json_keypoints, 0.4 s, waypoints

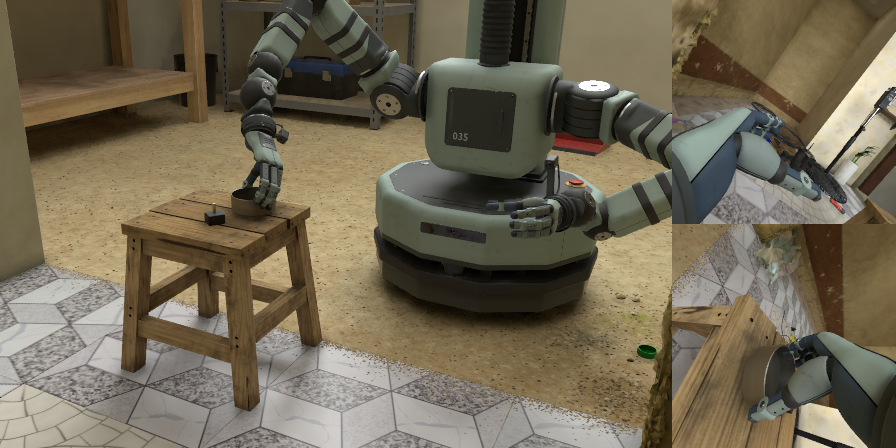R 542 -288 316, 38 -19 -90, 46 89 0, 76, tips 12 -8 104, 18 80 106, 3 81 105, -10 79 102. L 490 150 347, 59 -81 3, -80 -59 -14, 81, tips 13 10 103, 18 -89 104, 3 -89 105, -11 -90 102. Camera 1511 370 699, -83 -43 -35, -46 89 1
{"right": {"points": [496.7, -264.9, 424.6, 520.4, -330.6, 315.9, 564.3, -245.4, 316.2], "thumb": [12.3, -8.1, 103.9], "index": [17.6, 80.1, 105.9], "middle": [3.2, 80.6, 105.5], "ring": [-10.2, 78.8, 102.5]}, "left": {"points": [419.4, 246.5, 343.0, 450.3, 120.1, 339.5, 530.3, 179.4, 353.9], "thumb": [12.6, 10.3, 103.3], "index": [17.8, -89.0, 104.3], "middle": [3.3, -89.5, 105.3], "ring": [-10.6, -90.1, 102.1]}}

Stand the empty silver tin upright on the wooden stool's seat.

{"right": {"points": [496.3, -265.1, 418.0, 523.1, -325.0, 309.4, 561.0, -251.5, 309.6], "thumb": [12.9, -3.6, 104.9], "index": [17.9, 77.1, 105.9], "middle": [3.1, 78.1, 105.5], "ring": [-10.0, 77.6, 102.4]}, "left": {"points": [419.4, 246.4, 343.0, 450.2, 120.1, 339.7, 530.3, 179.3, 354.0]}}
